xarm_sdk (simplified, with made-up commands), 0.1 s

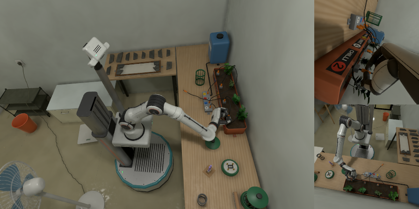R 790 122 146, 89 32 -33, -33 94 2, 0, tips 24 53 154, 26 78 156, 10 64 89, -14 61 80, -31 59 72. Base. Camera 503 -638 1402, -18 55 -81, 98 10 -14
arm.set_servo_cartesian([790.4, 122.3, 145.9, 175.9, 71.0, -164.3])
arm.set_gripper_position(0)
arm.move_thumb(23.7, 53.2, 154.2)
arm.move_index(26.1, 78.4, 156.3)
arm.move_middle(9.5, 63.6, 89.0)
arm.move_ring(-14.2, 61.3, 79.7)
arm.move_little(-31.2, 59.4, 72.5)
base.move(0.0, 0.0, 0.0)

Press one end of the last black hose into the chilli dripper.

arm.set_servo_cartesian([788.4, 121.5, 141.1, 175.8, 70.5, -164.4])
arm.set_gripper_position(2)
arm.move_thumb(27.9, 76.0, 141.1)
arm.move_index(30.5, 56.2, 141.5)
arm.move_middle(9.5, 63.8, 89.7)
arm.move_ring(-14.4, 61.7, 79.4)
arm.move_little(-30.6, 59.4, 72.5)
base.move(-0.1, 0.0, 0.0)
